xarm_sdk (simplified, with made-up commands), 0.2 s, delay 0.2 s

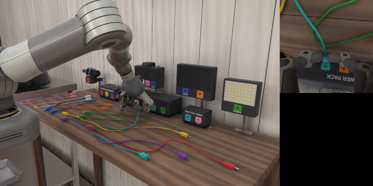R 637 -78 39, 41 -11 -91, 4 99 -11, 8, tips 0 -19 159, 30 121 160, 0 12 159, -30 126 155. Base. Camera -116 -783 392, 70 67 -25, 69 -72 0
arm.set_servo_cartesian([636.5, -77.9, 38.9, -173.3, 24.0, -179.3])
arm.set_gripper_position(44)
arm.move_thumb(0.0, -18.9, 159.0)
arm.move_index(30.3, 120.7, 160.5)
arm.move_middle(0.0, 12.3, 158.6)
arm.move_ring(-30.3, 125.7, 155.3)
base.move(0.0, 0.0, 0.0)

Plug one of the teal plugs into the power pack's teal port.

arm.set_servo_cartesian([660.5, -78.9, 39.2, -172.1, 25.7, -178.8])
arm.set_gripper_position(0)
arm.move_thumb(0.0, -3.5, 148.5)
arm.move_index(30.3, 126.2, 154.9)
arm.move_middle(0.0, -7.2, 146.9)
arm.move_ring(-30.3, 126.0, 155.1)
